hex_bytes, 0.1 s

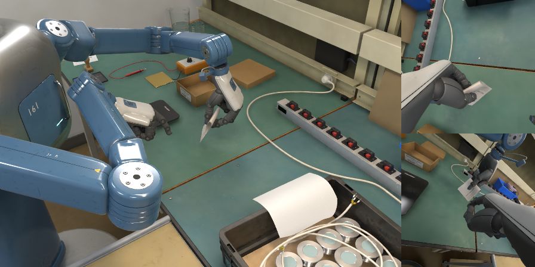R -237 798 1023, 4 100 0, 96 -4 26, 0, tips 46 111 134, 41 156 172, 7 57 91, -14 54 84, -31 53 77. L -7 812 1141, -50 85 15, -83 -52 21, 1, tips 29 -55 177, 30 -77 177, 5 -79 178, -14 -54 84, -30 -54 77. Camera 921, -4 60 80, 100 6 0

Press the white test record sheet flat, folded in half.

8CB7CF8987FA8047BAFFF8008008008008008008008008008008008008008008008158C28BF790862783FFF800800800800800800800800800800800800800800800
